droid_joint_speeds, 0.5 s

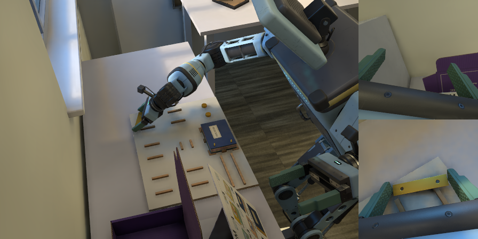R joints 84 44 -63 94 -158 79 67, 658 -341 814, 62 -34 -71, -38 -92 11, 98. L joints 49 64 42 136 -120 82 1, 430 464 1247, 99 7 -8, 3 -90 -44, 110. Torso joints 374. Base. Camera 693 872 1855, -12 -74 -66, -97 23 -8

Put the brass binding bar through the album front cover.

[0.10, 0.11, 0.09, 0.24, 0.20, 0.12, -0.16, 0.17, 0.00, 0.00, 0.00, 0.00, 0.00, 0.00, 0.00, 0.00, 0.000, 0.000, 0.000, 0.000]
